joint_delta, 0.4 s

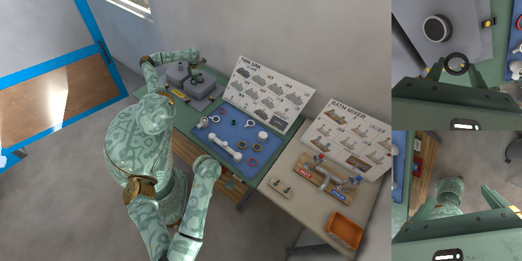R joints 136 50 -88 126 -99 123 -143, 365 -189 292, 0 0 -100, 0 -100 0, 110. L joints 89 124 -75 108 135 -109 43, 233 616 160, 1 -1 -100, 38 -93 1, 57. Torso joints 220. Base. Camera 367 -426 1067, -8 56 -83, 100 10 -3

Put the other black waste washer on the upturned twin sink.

R503499501499501502499500 L520517505294524420340491 T499 B500500500
